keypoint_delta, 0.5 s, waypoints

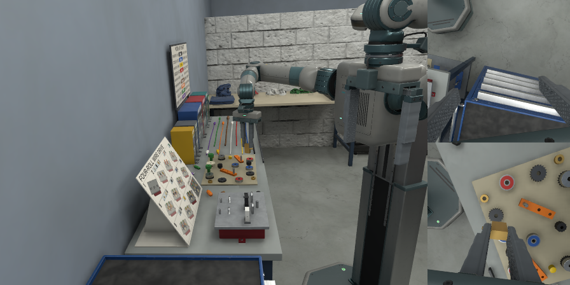R 136 513 1426, 0 100 1, -85 0 53, 25. L 315 235 603, 0 100 0, 31 0 -95, 128. Base. Camera 684, -2 33 94, 100 5 0

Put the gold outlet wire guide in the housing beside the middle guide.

R477480314468500502531500492 L500500499500500501499500501 B500500500
